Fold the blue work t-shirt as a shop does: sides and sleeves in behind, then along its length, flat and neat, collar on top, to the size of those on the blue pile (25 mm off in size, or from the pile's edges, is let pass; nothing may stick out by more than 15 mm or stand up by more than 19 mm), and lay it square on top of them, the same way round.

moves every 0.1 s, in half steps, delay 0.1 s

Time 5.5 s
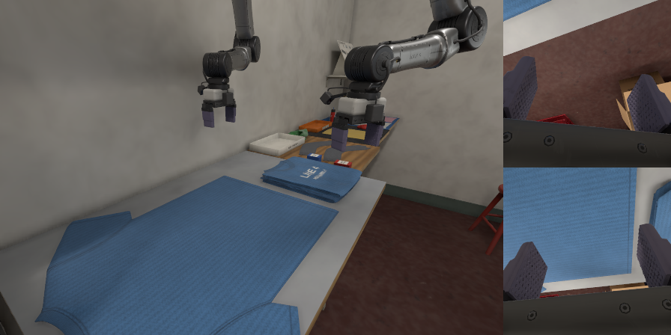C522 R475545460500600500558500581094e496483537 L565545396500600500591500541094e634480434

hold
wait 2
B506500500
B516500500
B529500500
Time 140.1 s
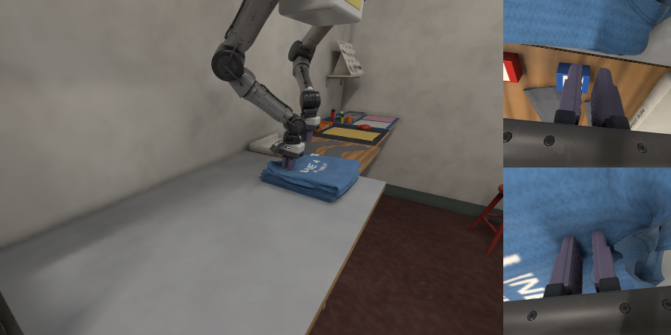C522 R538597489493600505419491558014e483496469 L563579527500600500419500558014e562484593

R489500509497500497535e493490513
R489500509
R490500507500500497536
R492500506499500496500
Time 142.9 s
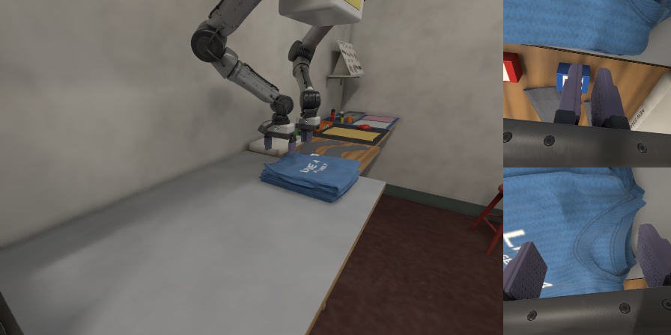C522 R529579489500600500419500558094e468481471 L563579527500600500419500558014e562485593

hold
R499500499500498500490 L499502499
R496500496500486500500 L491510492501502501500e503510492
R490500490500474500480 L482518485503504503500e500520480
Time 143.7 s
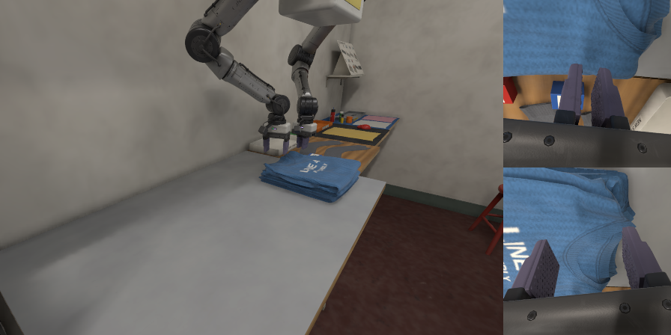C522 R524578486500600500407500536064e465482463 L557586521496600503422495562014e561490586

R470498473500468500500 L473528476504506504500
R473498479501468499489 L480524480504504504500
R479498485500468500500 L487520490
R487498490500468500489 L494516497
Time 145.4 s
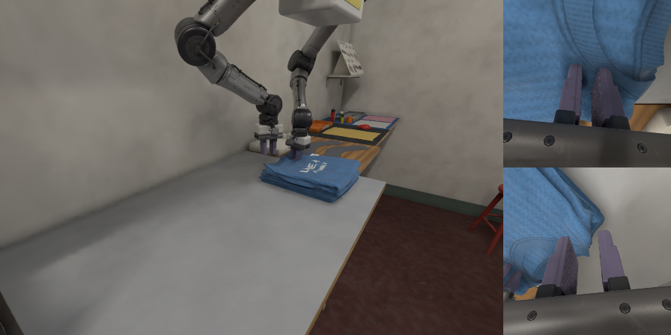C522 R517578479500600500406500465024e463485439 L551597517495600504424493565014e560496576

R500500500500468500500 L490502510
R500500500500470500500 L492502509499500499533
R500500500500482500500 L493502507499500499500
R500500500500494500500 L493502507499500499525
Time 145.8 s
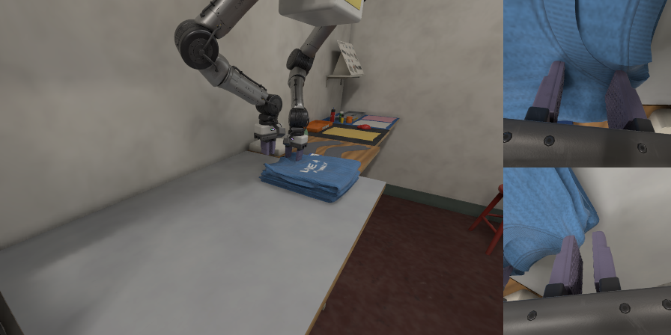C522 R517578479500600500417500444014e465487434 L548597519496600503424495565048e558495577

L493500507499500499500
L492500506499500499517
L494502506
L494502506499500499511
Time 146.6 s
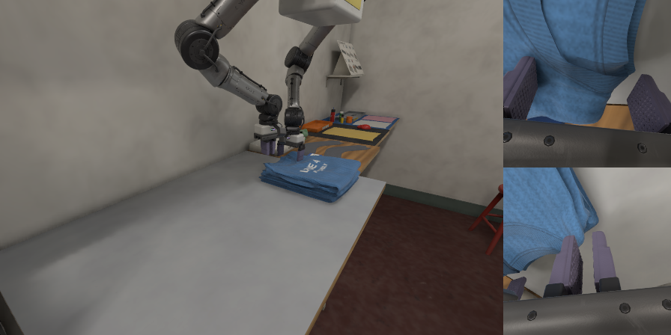C522 R517578479500600500417500444014e465487434 L545597522498600501424498565094e556492578

hold
L497500503
L499494501
L499488501e503496508
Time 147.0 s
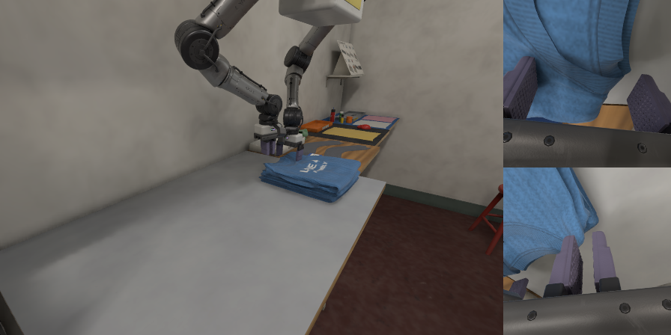C522 R517578479500600500417500444014e465487434 L544597523498600501424498565094e556492578

L499480501e501492513
L501472501500498500500e497488517
L509464506499496499500e497482523
L516460510499494499500e500476528
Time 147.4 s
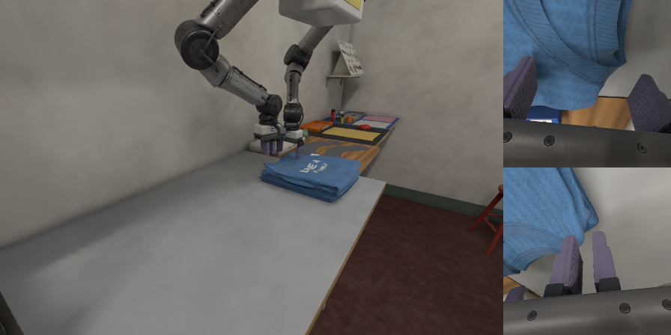C522 R517578479500600500417500444014e465487434 L544591524498600501424498565094e555490581

L524452513500492497500e502472533
L527448513500492497500
L525450511499492499500
L521458510499494499500
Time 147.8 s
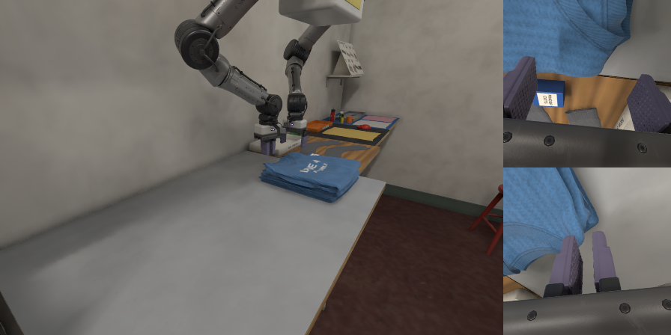C522 R517578479500600500417500444014e465487434 L549581526499600501420499560094e556484588

L511476506499496499500
hold
hold
hold
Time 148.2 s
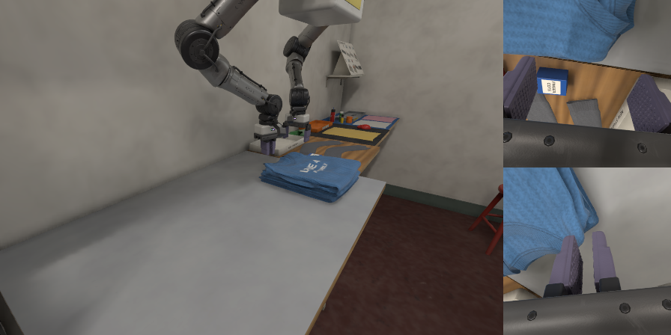C522 R517578479500600500417500444014e465487434 L551576527500600500419500558094e556480592

R507510510499498501500 L503502503500514500491
R514520520497496506500 L506502506500528500482
R520528528496494507500 L513502513500534500500e538514515
R520532531496494507500 L516504513500534500474e542514517
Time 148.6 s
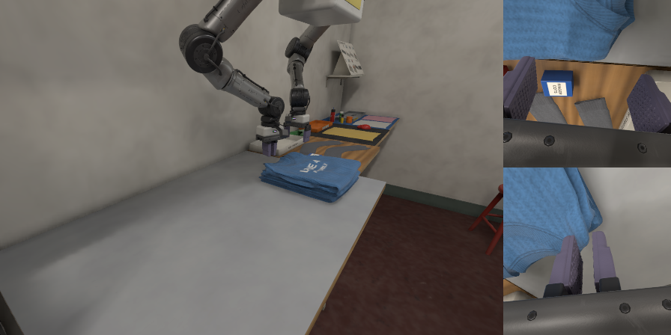C522 R519581482498600498419497442014e467489437 L552577528500600500427500569093e558481593

R521534532494494506500 L516504513500534500500e540512514
R521532532494492506500 L514504511500532500479e538510513
R518528530496494507500 L511504511500532500500e537510511
R514524523496496507500 L507502507500534500488e533510507
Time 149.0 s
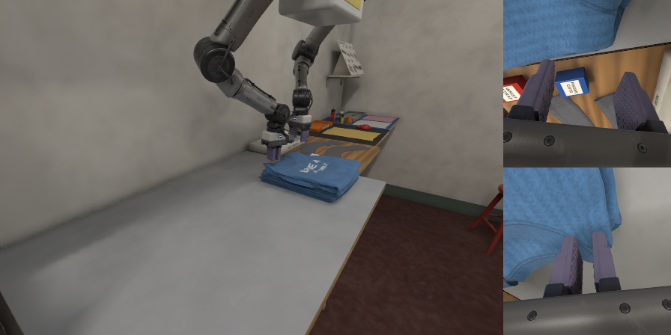C522 R523588489493600494422491438014e475496445 L555578531500600500447500585058e567484596

R507520513 L503500503500534500500e528510506
R501520504 L501500501500534500491
R500522500 L500500500500532500500
R500524500 L500500500500532500491
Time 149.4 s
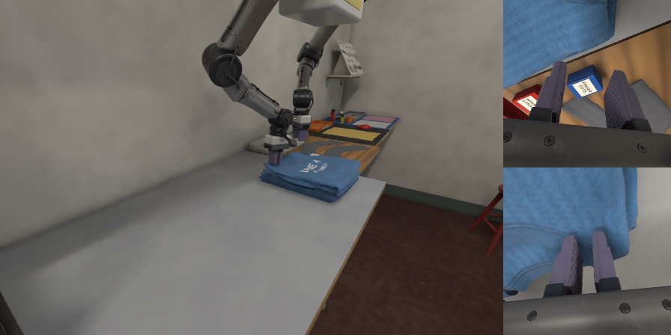C522 R525592492491599493423488437014e479499450 L556578531500600500470500595041e573486597

R501522501 L500500500500534500500
R501518499 L500500500500532500500
R500510500 L500500500500518500500
R500504500
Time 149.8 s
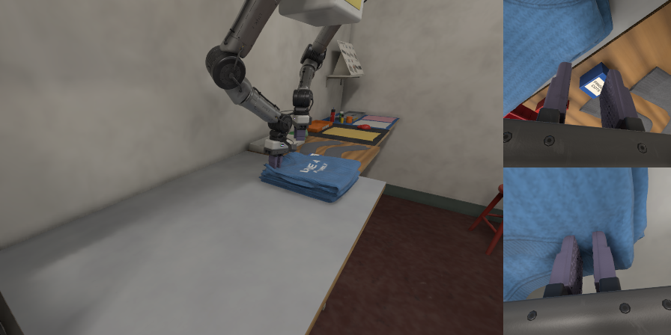C522 R525597492491599493423488437014e482501450 L556578532500600500493500600032e578488597

hold
L500502500500500500500
hold
R499500499500500500515 L500500500500502500491
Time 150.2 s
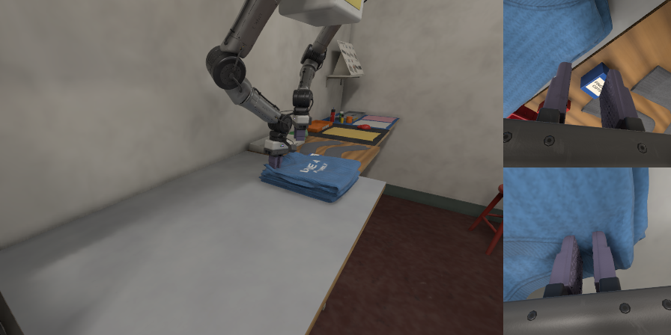C522 R525597492491599493423489437014e482501450 L556578532500600500494500600032e578488597

R496500496503500497500 L500498500500514500500e516508499
R493502493504500496525 L500500500500526500482
R491502492503500494500 L501500499500532500500
R490500493503500494534 L500500500501534501500
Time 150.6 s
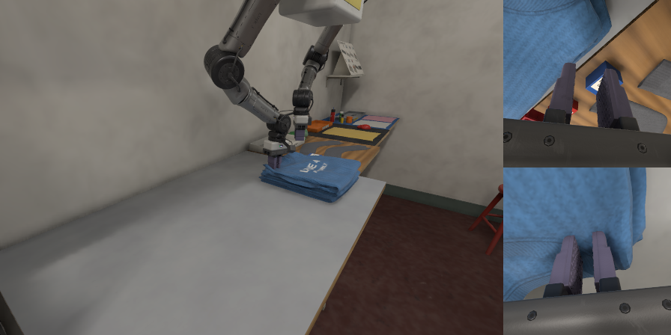C522 R524597491493600495423492437018e481501449 L556578532500600500507500600020e581490597

R490500493 L500500500500534500500
R491502492503500497528 L501500499500534500500
R493502493 L500500500500534500500
R491502492501500499520 L500500500500530500500
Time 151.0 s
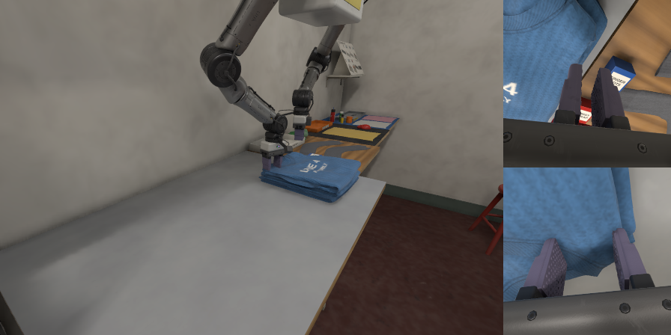C522 R522597489496600497423495437054e479499446 L556578532500600500533500595014e585491597

R491502494 L501500501500518500500
R491500494501500499512 L500500500500506500500
R491500492
R490500493500500500511e493494499
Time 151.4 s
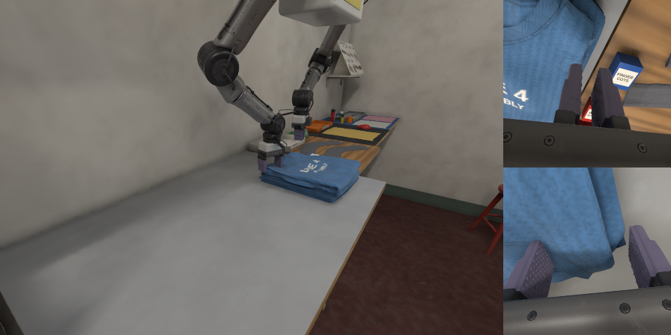C522 R520597488497600498422496437079e477498444 L556578532500600500543500590014e587493596

R491502494500500500500e493494499
R491502494501500499506e493494496
R491500492
R490500493
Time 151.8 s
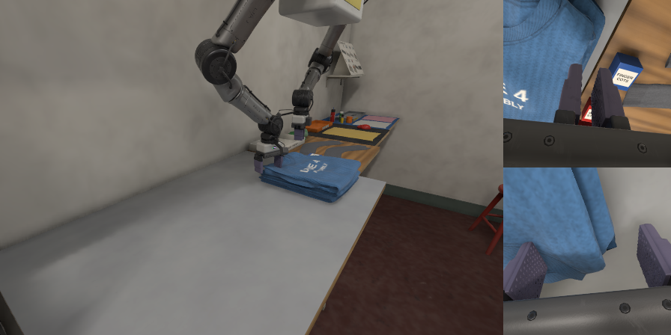C522 R518597486498600498422498437094e476497443 L556578532500600500543500590014e587492596

hold
R497500497
R499494499
R499488499
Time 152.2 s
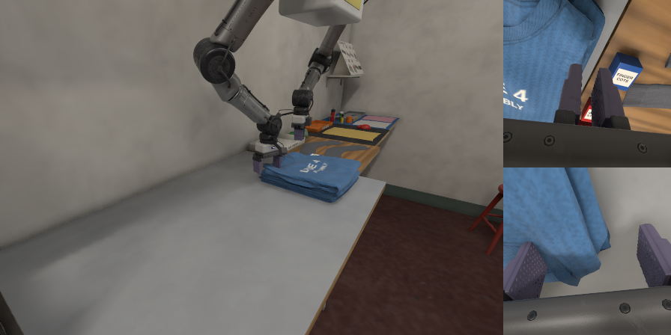C522 R517597485498600498422498437094e475497442 L556578532500600500543500590014e587492596

R500478500
R501468499
R503462492500502500500
R503458483501504499500
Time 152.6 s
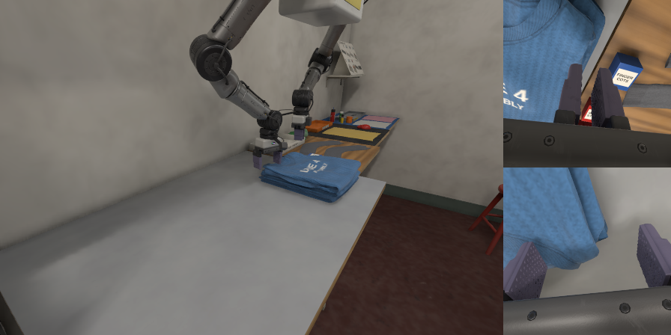C522 R517591485498600498422497437094e473495441 L556578532500600500543500590014e587492596

R506454477503508497500
R506450475501510499500
R507452476501508499500
R508460480500506497500
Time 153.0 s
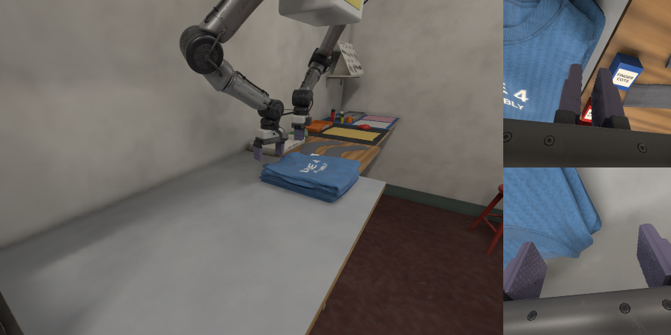C522 R518581480499600500419499442094e468490436 L556578532500600500543500590014e587492596

R503478489
R500492497500502500500
hold
hold
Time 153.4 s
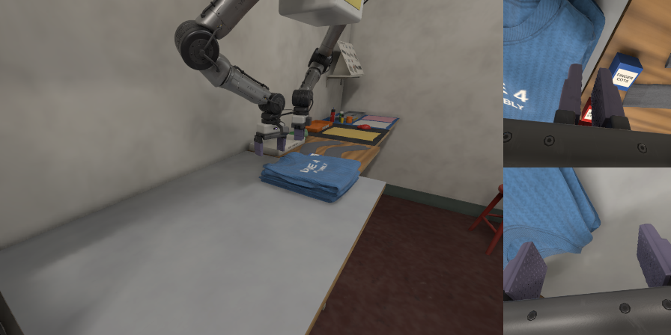C522 R519576478500600500417500444094e465487433 L556578532500600500543500590014e587492596

hold
hold
R506494491500504500500 L491510489503500500500e494514483
R513488482500508500500 L480520475506500497500e480524466
R515484470500510500500 L473526462507500496500
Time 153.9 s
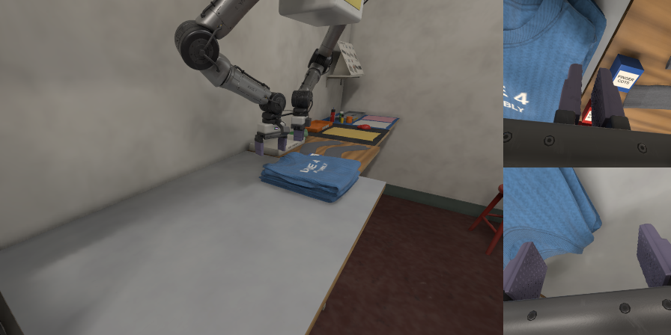C522 R520575477500600500416500445094e465487433 L555579530500600501543499590014e587493595

R517482469500512500500 L469530461510500496500
R521480467500512500500 L467532459510500496500
R522478463500514500500 L467530459510500496500
R522476460500516500500 L472528463508500497500
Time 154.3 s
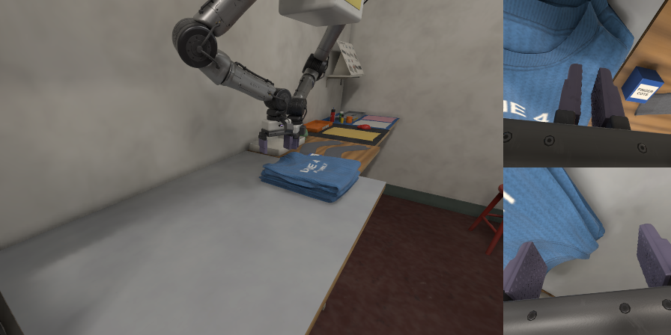C522 R524571470500600500412500453094e465486430 L548586522504600508543491590014e578500584

R525476460500516500500 L479524470506500497500
R527474459500516500500 L487520484
R527474456500516500500 L496520496
R525474457500516500500 L500524500500500500500
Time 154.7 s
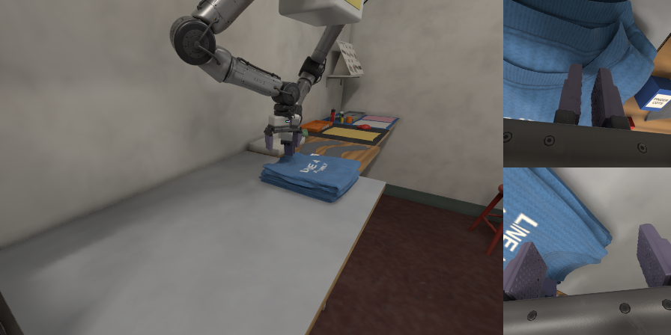C522 R529566461500600500407500464094e465485425 L544591516506599512543487590014e572503574

R528474457499518499500e499496490 L500526500
R525474457500518500500e500498492 L499524499
R522476463500514500500 L500520500
R515486476500508500500
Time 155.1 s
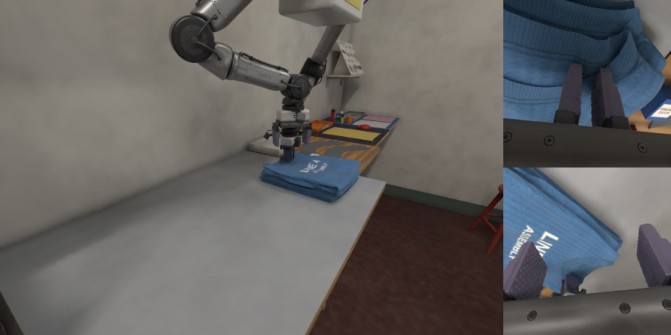C522 R535560451500600500403500477094e465485422 L544596516506599512543487589014e572505571

hold
L499500501
hold
R503498497499502499500 L500500500500500500515
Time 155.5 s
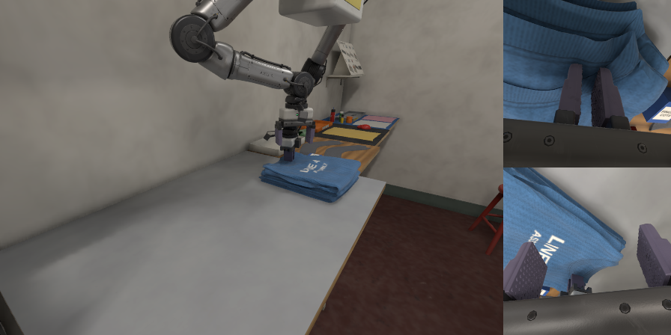C522 R536559450500600500402500479094e465485421 L544597516506599512543487589014e572505570

R510490484500506500500 L501500504497500503500
R517482472500512500500 L504500510493500504525
R521480465500514500500 L507502510493500501500e520498517
R520480469500512500500 L506502511494500503531
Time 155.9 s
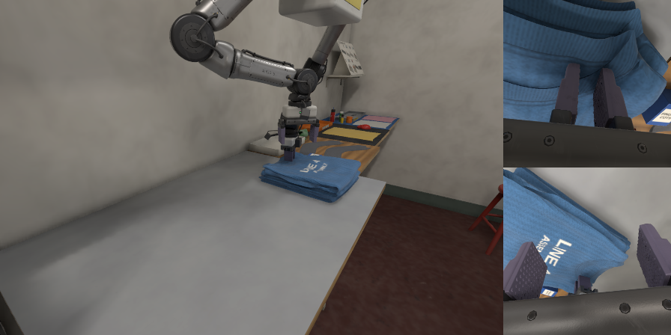C522 R539556445500600500401500485094e465485420 L544597517504600509543490590023e573505572

R517482472500510500500 L506500508
R514486477500508500500 L506500511496500501523
R507494487500506500500 L504502513
L506500511499500501515
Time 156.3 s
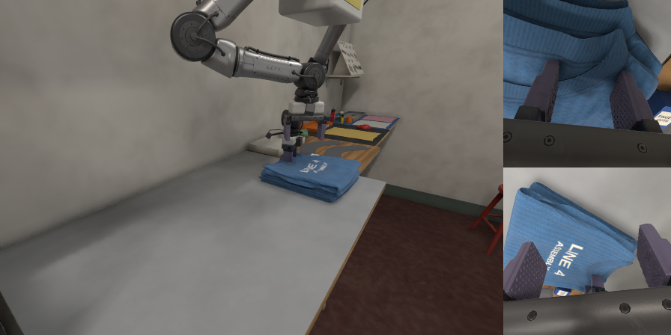C522 R542553440500600500400500492094e466485417 L545597520503600505543494590058e576504575

R500500500 L504500510499500501500
L506500511499500501511
L506500511
L506502511499500501511
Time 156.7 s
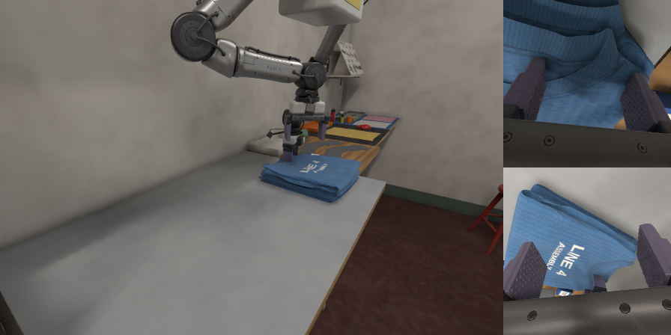C522 R542553440500600500400500493094e467485417 L546597522502600504543495590079e578503578

L504502510
L506500511497500500506
L506500511
L504500510
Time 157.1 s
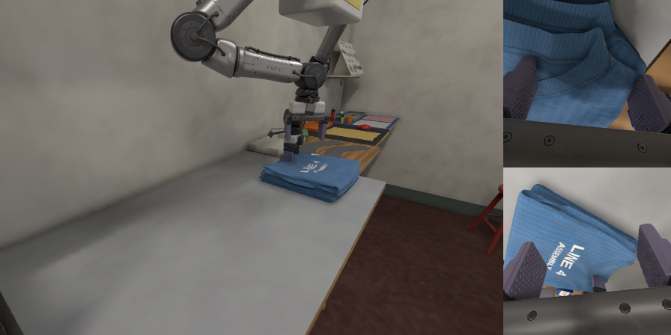C522 R542553440500600500400500493094e467485417 L547597524501600503543497590094e579503580

L501500504
hold
L501494501
L501488501
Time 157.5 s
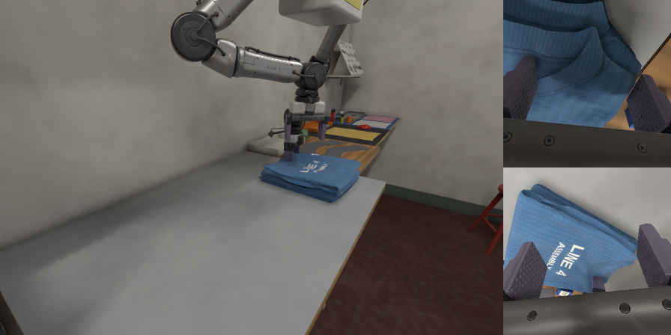C522 R542553440500600500400500493094e467485417 L548597525502600503543497590094e580502581

L501478501
L500468503
L501456504
L501450507499500501500
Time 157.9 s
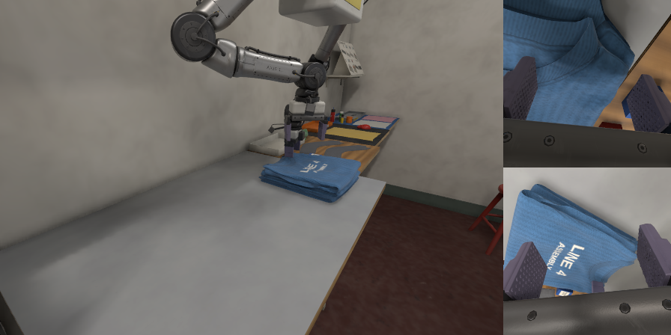C522 R542553440500600500400500493094e467485417 L548591526501600503543497590094e580500584

L504442510e516478535
L503436511496500501500
L503438511
L501448510
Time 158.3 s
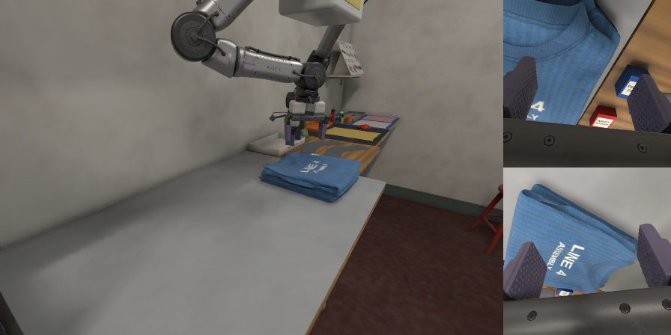C522 R542553440500600500400500493094e467485417 L549578528500600501543499590094e582495591

L501472504
L503492500
L501500499499500501500
L499500499
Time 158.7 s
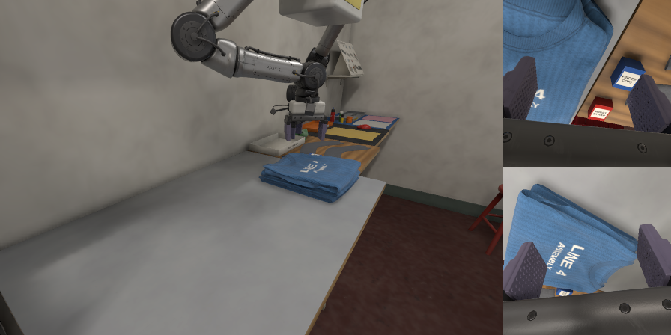C522 R542553440500600500400500493094e467485417 L549573529500600500543500590094e583492595

hold
hold
L500500500
L506500494500502500500
L515502482500504500500
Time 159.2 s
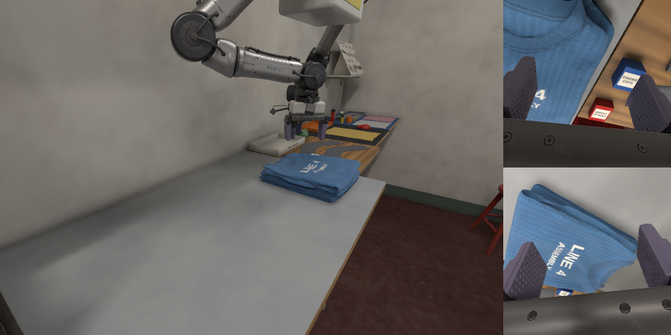C522 R542553440500600500400500493094e467485417 L549573529500600500543500590094e583492595

L525502469500506500500
L532502459500508500500e517524477
L535504456500508500500e520528472
L538504453500508500500e518528470
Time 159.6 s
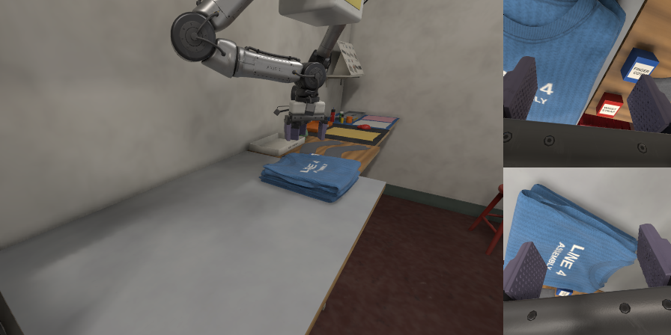C522 R542553440500600500400500493094e467485417 L554573523500600500547500588094e585496592

L538502453500508500500e517526469
L535502453500508500500e517524469
L532502459500508500500
L528502466500506500500
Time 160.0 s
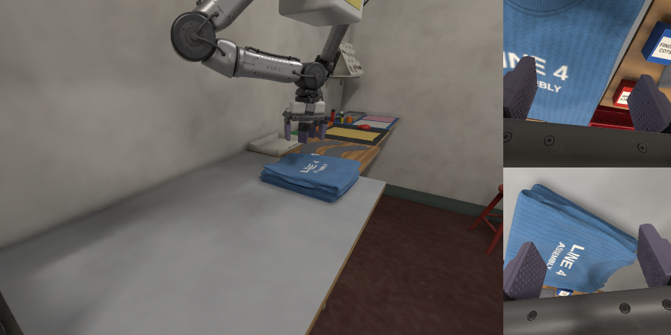C522 R542553440500600500400500493094e467485417 L562574512500600500552500585094e589501585

L520502477500504500500
L508500489
hold
hold
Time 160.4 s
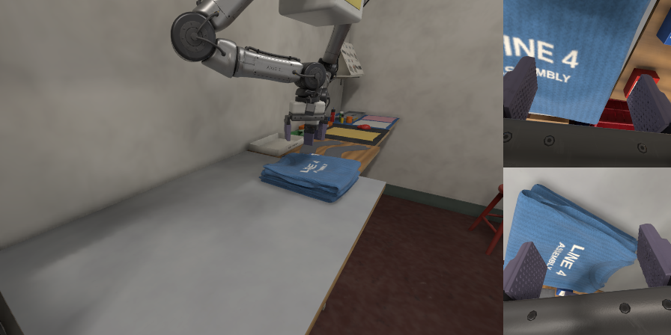C522 R542553440500600500400500493094e467485417 L566574507500600500555500583094e591504581

hold
L511506489501500499492
L524512479501502499481
L535516467
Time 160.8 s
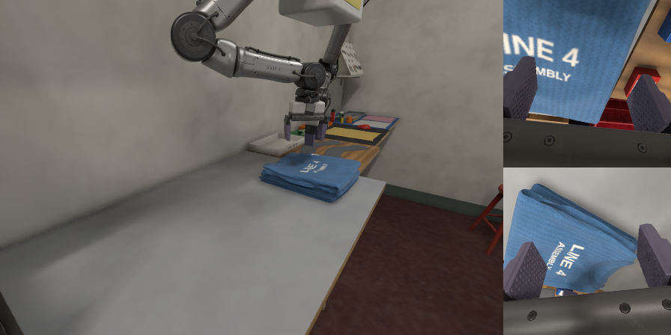C522 R542553440500600500400500493094e467485417 L568575506500600501555499583094e591504581

L539516463501502499467
L544518459e522522463
L548520455501500499465e527522459
L551520455503502497500
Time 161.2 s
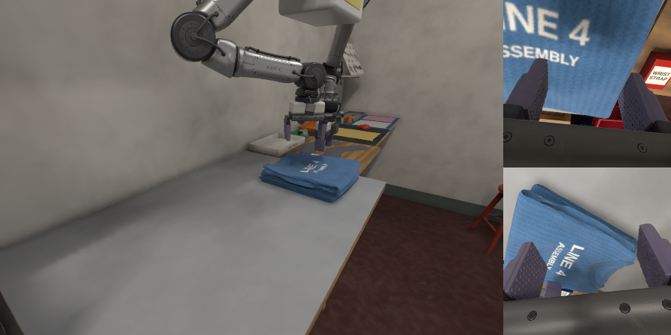C522 R542553440500600500400500493094e467485417 L577579497501600501556498583069e595509574

L549520453501502499469
L549522456501502499500
L549520456501502499476
L545518457
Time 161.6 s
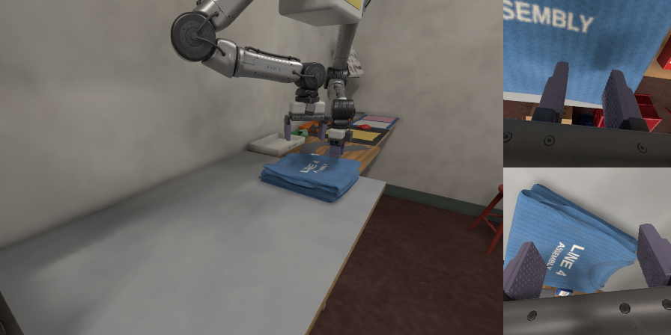C522 R542553440500600500400500493094e467485417 L587583488502600503558496582033e599513564

L541516462501500499486
L535516467
L528514474501500499500
L517514486e515506479
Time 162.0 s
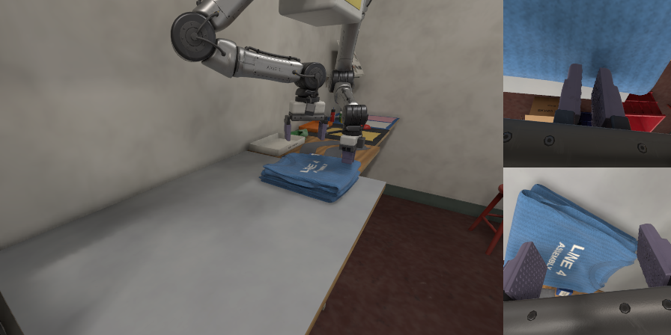C522 R542553440500600500400500493094e467485417 L596587479503600504558495581014e603515556

L507516496
L503522500
L499526499
L500526497
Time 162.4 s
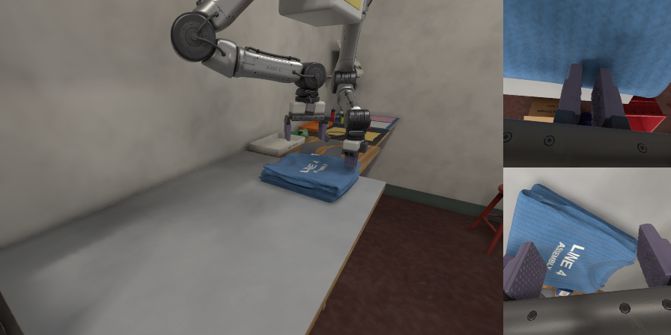C522 R542553440500600500400500493094e467485417 L598591478504600504558494581014e605516553

L501526499
L501524501
L500518500
L500510500
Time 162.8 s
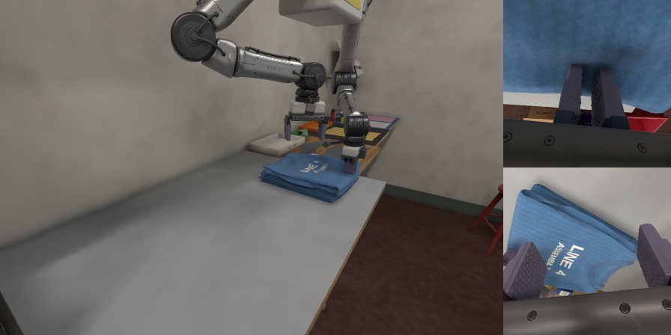C522 R542553440500600500400500493094e467485417 L598596478504600504558494581014e604517550

hold
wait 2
L504504504499500501515
L507504510499500501525
L509502514499500501500
